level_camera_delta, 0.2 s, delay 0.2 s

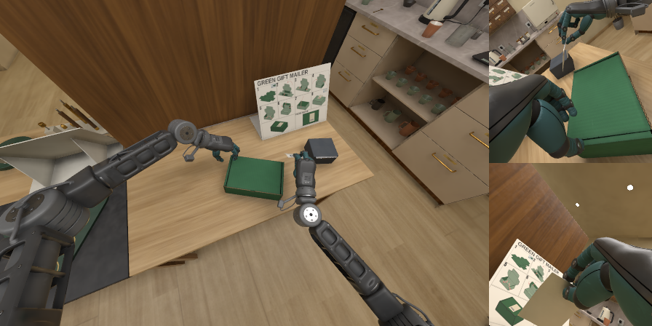R 207 542 338, 8 48 87, 5 -88 47, 0, tips 15 43 123, 25 52 125, 3 53 124, -10 42 56. L -70 577 356, 11 99 3, -97 11 -21, 35, tips 15 -22 125, 24 -72 125, 6 -72 125, -10 -40 66. Base. Head 0 60. Camera 1504, 0 87 50, 100 0 0

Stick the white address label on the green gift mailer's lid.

R405501472505505499500t504525488i494481490m502486492r500501500 L500500500500500500501t500500500i500500500m500500500r501500500 E500500
